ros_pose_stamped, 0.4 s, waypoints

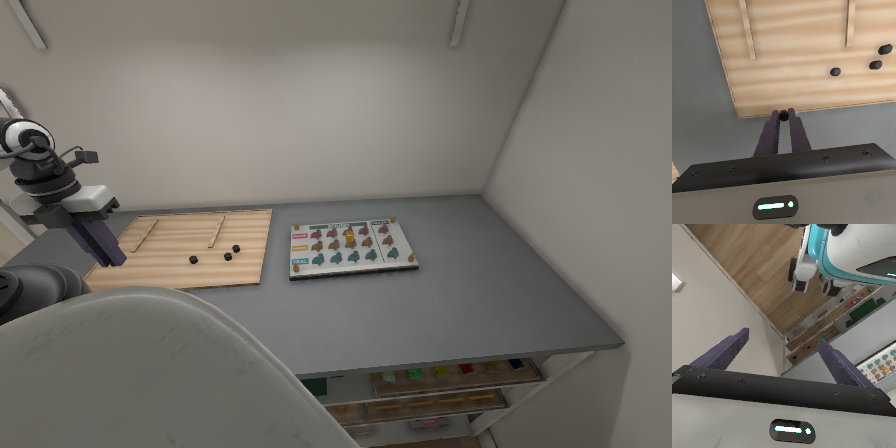R 292 -231 383, 0 0 -100, 0 100 0, 128. L 78 662 92, 0 0 -100, 76 -65 0, 17. Base. Head 43 39. Camera 132 58 490, 57 53 -63, 68 -73 0
right_pose: {position: {x: 0.2922, y: -0.2314, z: 0.3829}, orientation: {x: 0.001, y: 1.000, z: 0.000, w: 0.001}}
right_gripper: {position: 0.1280}
left_pose: {position: {x: 0.0782, y: 0.6624, z: 0.0919}, orientation: {x: -0.908, y: -0.419, z: 0.000, w: 0.002}}
left_gripper: {position: 0.0169}
base: {forward: 0.0000, left: 0.0000, turn_left: 0.000}
head: {pan: 0.750, tilt: 0.681}

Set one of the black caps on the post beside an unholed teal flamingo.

right_pose: {position: {x: 0.2925, y: -0.2314, z: 0.3831}, orientation: {x: 0.001, y: 1.000, z: 0.000, w: 0.000}}
left_pose: {position: {x: 0.1865, y: 0.5637, z: 0.0955}, orientation: {x: -0.908, y: -0.419, z: 0.000, w: -0.001}}
left_gripper: {position: 0.0000}
base: {forward: -0.0001, left: 0.0000, turn_left: 0.000}
